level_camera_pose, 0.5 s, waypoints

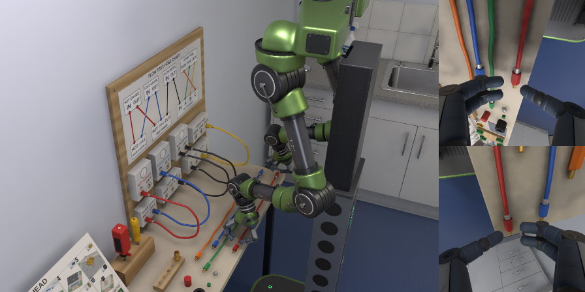R 262 1219 1680, -13 93 35, -88 -27 40, 24, tips 0 -21 130, 12 20 131, -12 20 131. L 55 1218 1221, -33 93 -13, 88 26 -39, 24, tips 0 21 130, 12 -20 130, -12 -20 131. Base. Camera 2106, 0 54 84, 100 1 0
R565805670487593535412473540024t500500500i500500500m500500500 L514805555467593487588526461024t500500500i500500500m500500500 B500500500

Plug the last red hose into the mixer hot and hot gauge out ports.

R565813671495595531410483540024 L514813555474595483590518460025t500501500
